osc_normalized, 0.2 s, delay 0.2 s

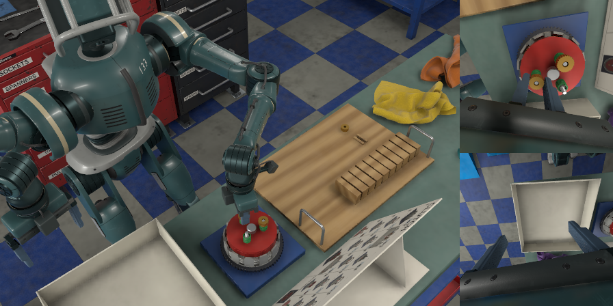R 360 -389 1187, 0 0 -100, 0 100 0, 110. L 511 0 993, 0 0 -100, 87 -50 0, 25. Base. Camera 1023 -509 2032, -49 46 -74, 73 68 -6

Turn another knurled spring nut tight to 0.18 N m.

[0.000, 0.000, 0.000, 0.000, 0.000, 0.000, -1.00, 0.001, 0.003, 0.000, 0.001, 0.001, -0.600, 0.67, 0.000, 0.000, 0.000]
